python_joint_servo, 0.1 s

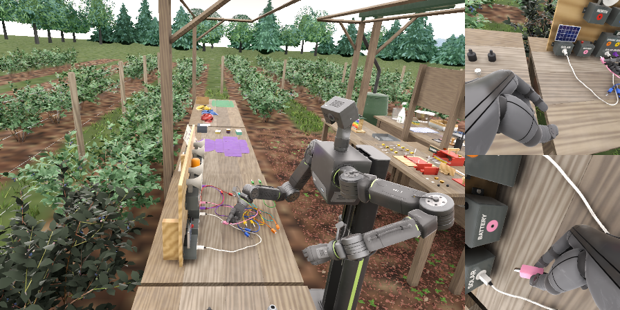R joints 17 12 -27 100 26 -63 136, 557 -17 888, 50 84 -20, 27 -37 -89, 1, tips 11 29 105, 14 49 107, 6 37 53, -9 36 47, -18 35 43. L joints 74 127 -99 126 141 -42 -10, 269 377 1021, -5 -75 -66, -98 -9 18, 12, tips 12 -22 104, 13 -56 105, 5 -37 62, -8 -34 55, -18 -32 50. Torso joints 761. Base. Camera 657 1283 1739, -8 -93 -35, -100 6 5
right.servo_j([0.291, 0.211, -0.479, 1.744, 0.453, -1.105, 2.375])
right.gripper.move(0.001)
right.move_thumb(0.011, 0.029, 0.105)
right.move_index(0.014, 0.049, 0.107)
right.move_middle(0.006, 0.037, 0.053)
right.move_ring(-0.009, 0.036, 0.047)
right.move_little(-0.018, 0.035, 0.043)
left.servo_j([1.299, 2.218, -1.720, 2.194, 2.459, -0.740, -0.168])
left.gripper.move(0.012)
left.move_thumb(0.012, -0.022, 0.104)
left.move_index(0.013, -0.056, 0.105)
left.move_middle(0.005, -0.037, 0.062)
left.move_ring(-0.008, -0.034, 0.055)
left.move_little(-0.018, -0.032, 0.050)
torso.move(0.761)
base.move(0.000, 0.000, 0.000)

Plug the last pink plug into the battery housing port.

right.servo_j([0.465, 0.157, -0.486, 1.399, 0.638, -1.043, 2.463])
right.gripper.move(0.000)
right.move_thumb(0.015, 0.052, 0.096)
right.move_index(0.018, 0.022, 0.095)
left.servo_j([1.300, 2.218, -1.720, 2.193, 2.460, -0.742, -0.169])
left.move_thumb(0.012, -0.022, 0.105)
left.move_middle(0.005, -0.037, 0.061)
left.move_little(-0.017, -0.032, 0.050)
